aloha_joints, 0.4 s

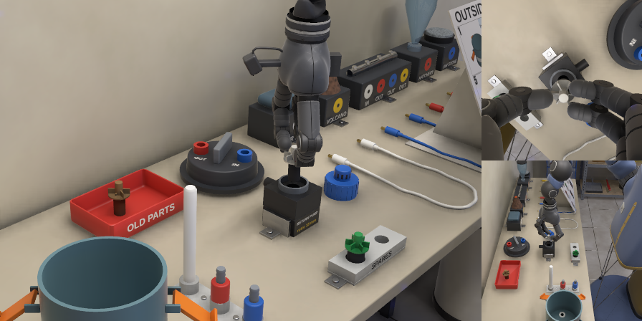R joints 134 8 -112 119 -56 31 -118, 547 117 118, 0 0 -100, 76 -65 0, 17, tips 0 -22 159, 15 18 160, -15 18 160. Torso joints 466. Camera -43 921 616, 58 -67 -46, -74 -67 4
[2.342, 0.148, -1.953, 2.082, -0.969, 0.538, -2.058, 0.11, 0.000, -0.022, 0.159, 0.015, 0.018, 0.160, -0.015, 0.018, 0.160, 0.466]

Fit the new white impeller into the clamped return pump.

[2.328, 0.143, -1.958, 2.086, -0.966, 0.519, -2.053, 0.02, 0.000, -0.014, 0.155, 0.015, 0.011, 0.157, -0.015, 0.011, 0.157, 0.466]
